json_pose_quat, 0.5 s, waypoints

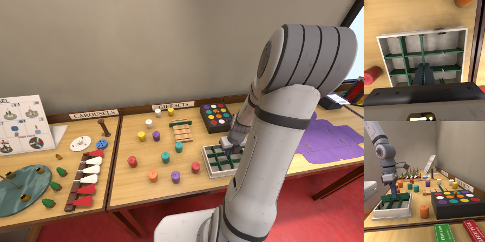R 397 -147 71, 7 0 -100, 2 -100 0, 3. Base. Camera 5 139 705, 71 -10 -69, -14 -99 0
{"arm": {"position": [0.397, -0.147, 0.071], "rotation": [0.002, -0.999, -0.010, -0.033], "gripper": 0.003}, "base": [0.000, 0.000, 0.000]}

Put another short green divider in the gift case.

{"arm": {"position": [0.398, -0.147, 0.063], "rotation": [0.002, -1.000, -0.012, -0.001], "gripper": 0.000}, "base": [0.000, 0.000, -0.001]}
